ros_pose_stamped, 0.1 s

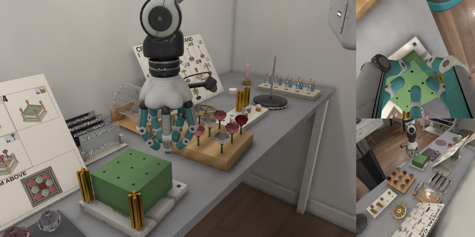R 446 170 148, 0 1 -100, 19 98 0, 36, tips 0 -26 146, 25 -8 146, 15 21 146, -15 21 147, -25 -9 147. Base. Camera 214 624 431, 38 -83 -41, -91 -40 -3
pose: {position: {x: 0.4461, y: 0.1703, z: 0.1477}, orientation: {x: -0.094, y: -0.996, z: -0.002, w: 0.001}}
gripper: {position: 0.0356}
thumb: {thumb_x: 0.0000, thumb_y: -0.0260, thumb_z: 0.1464}
index: {index_x: 0.0248, index_y: -0.0076, index_z: 0.1463}
middle: {middle_x: 0.0154, middle_y: 0.0206, middle_z: 0.1464}
ring: {ring_x: -0.0148, ring_y: 0.0209, ring_z: 0.1466}
little: {little_x: -0.0250, little_y: -0.0087, little_z: 0.1466}
base: {forward: 0.0000, left: 0.0000, turn_left: 0.000}

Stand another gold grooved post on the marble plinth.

pose: {position: {x: 0.4401, y: 0.1044, z: 0.1507}, orientation: {x: -0.102, y: -0.995, z: 0.001, w: 0.001}}
thumb: {thumb_x: 0.0000, thumb_y: -0.0261, thumb_z: 0.1464}
index: {index_x: 0.0250, index_y: -0.0076, index_z: 0.1462}
middle: {middle_x: 0.0147, middle_y: 0.0199, middle_z: 0.1465}
ring: {ring_x: -0.0148, ring_y: 0.0210, ring_z: 0.1465}
little: {little_x: -0.0250, little_y: -0.0086, little_z: 0.1465}
